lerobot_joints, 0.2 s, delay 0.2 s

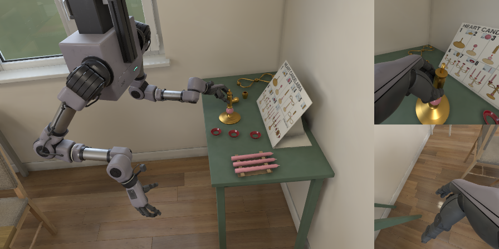R joints -46 12 132 0 -60 100, 242 -297 70, 36 55 -75, 26 -84 -48, 96, tips 15 -12 123, 26 105 124, 5 106 125, -16 106 122, -40 102 103. L joints -19 7 112 -34 -52 108, 431 375 127, 67 -14 -73, -22 -98 -2, 19, tips 16 -30 124, 22 -64 125, 5 -64 125, -12 -43 55, -28 -40 50. Torso joints 520. Base. Camera 661 -943 1033, -28 73 -62, 96 27 -10
{"right_j1.pos": -45.9, "right_j2.pos": 11.8, "right_j3.pos": 132.0, "right_j4.pos": 0.0, "right_j5.pos": -60.1, "right_j6.pos": 100.0, "right_grip.pos": 100, "right_thumb_x.pos": 15.0, "right_thumb_y.pos": -12.1, "right_thumb_z.pos": 123.1, "right_index_x.pos": 25.9, "right_index_y.pos": 105.5, "right_index_z.pos": 124.4, "right_middle_x.pos": 5.0, "right_middle_y.pos": 106.4, "right_middle_z.pos": 125.3, "right_ring_x.pos": -16.1, "right_ring_y.pos": 106.2, "right_ring_z.pos": 121.7, "right_little_x.pos": -39.7, "right_little_y.pos": 102.0, "right_little_z.pos": 103.2, "left_j1.pos": -19.2, "left_j2.pos": 7.0, "left_j3.pos": 112.2, "left_j4.pos": -33.7, "left_j5.pos": -51.9, "left_j6.pos": 108.5, "left_grip.pos": 20, "left_thumb_x.pos": 15.6, "left_thumb_y.pos": -29.6, "left_thumb_z.pos": 124.0, "left_index_x.pos": 22.0, "left_index_y.pos": -63.9, "left_index_z.pos": 125.2, "left_middle_x.pos": 5.0, "left_middle_y.pos": -64.1, "left_middle_z.pos": 125.0, "left_ring_x.pos": -11.8, "left_ring_y.pos": -42.6, "left_ring_z.pos": 55.3, "left_little_x.pos": -27.8, "left_little_y.pos": -40.4, "left_little_z.pos": 50.5, "t1.pos": 520.3, "forward.pos": 0.0, "left.pos": 0.0, "turn_left.pos": 0.0}

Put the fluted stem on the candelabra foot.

{"right_j1.pos": -45.9, "right_j2.pos": 11.8, "right_j3.pos": 132.0, "right_j4.pos": 0.0, "right_j5.pos": -60.1, "right_j6.pos": 100.0, "right_grip.pos": 100, "right_thumb_x.pos": 15.0, "right_thumb_y.pos": -12.0, "right_thumb_z.pos": 123.1, "right_index_x.pos": 25.9, "right_index_y.pos": 105.4, "right_index_z.pos": 124.4, "right_middle_x.pos": 5.0, "right_middle_y.pos": 106.3, "right_middle_z.pos": 125.3, "right_ring_x.pos": -16.1, "right_ring_y.pos": 106.2, "right_ring_z.pos": 121.8, "right_little_x.pos": -39.7, "right_little_y.pos": 102.0, "right_little_z.pos": 103.2, "left_j1.pos": -19.2, "left_j2.pos": 7.0, "left_j3.pos": 112.3, "left_j4.pos": -33.7, "left_j5.pos": -51.9, "left_j6.pos": 108.4, "left_grip.pos": 27, "left_thumb_x.pos": 15.4, "left_thumb_y.pos": -25.6, "left_thumb_z.pos": 124.2, "left_index_x.pos": 22.1, "left_index_y.pos": -67.8, "left_index_z.pos": 125.5, "left_middle_x.pos": 5.0, "left_middle_y.pos": -67.9, "left_middle_z.pos": 125.3, "left_ring_x.pos": -11.6, "left_ring_y.pos": -42.6, "left_ring_z.pos": 55.2, "left_little_x.pos": -27.4, "left_little_y.pos": -39.6, "left_little_z.pos": 51.1, "t1.pos": 520.3, "forward.pos": 0.1, "left.pos": -0.1, "turn_left.pos": 0.0}
